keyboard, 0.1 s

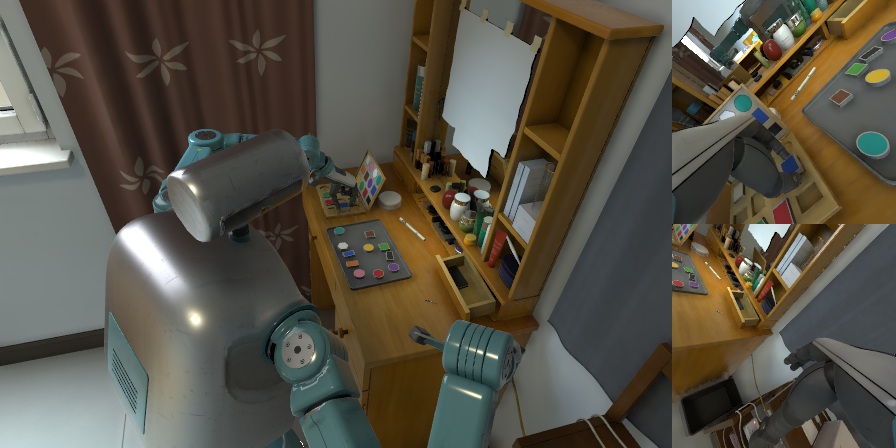R 242 651 389, 0 100 0, 76 0 65, 96, tips 15 -12 123, 21 106 124, 4 106 125. L 30 843 1118, 0 100 0, -98 0 -21, 12, tips 15 -28 124, 15 -66 125, 7 -45 63. Base. Camera 877, 0 64 77, 100 0 0

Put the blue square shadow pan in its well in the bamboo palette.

L> f1 thumb 0 2 0 index 0 -2 0
